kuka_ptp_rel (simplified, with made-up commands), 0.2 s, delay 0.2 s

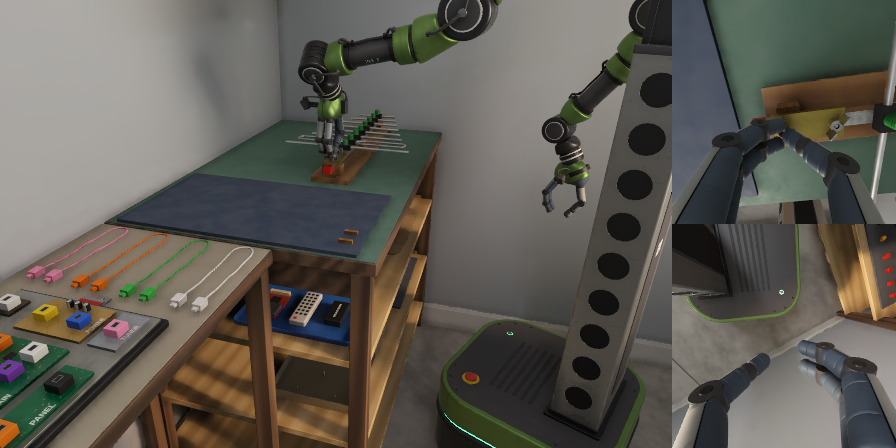R joints 0 -22 57 0 -69 0, 103 -221 673, 12 0 -99, 99 0 12, 30, tips 0 -24 146, 12 23 147, -12 23 147. L joints 17 15 62 40 -84 76, 536 286 877, 1 0 -100, 18 -98 0, 0, tips 0 7 145, 12 -7 146, -12 -7 146. Torso joints 823. Base. Camera -285 1235 1260, 59 -69 -42, -76 -65 0

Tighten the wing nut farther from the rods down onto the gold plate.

R: GRIP(30.0)
L: PTP_REL {A1 -1.44, A2 4.16, A3 -6.26, A4 -5.89, A5 -7.09, A6 -14.11}
L: SET_index({index_x 0.0, index_y 1.2, index_z 0.1})
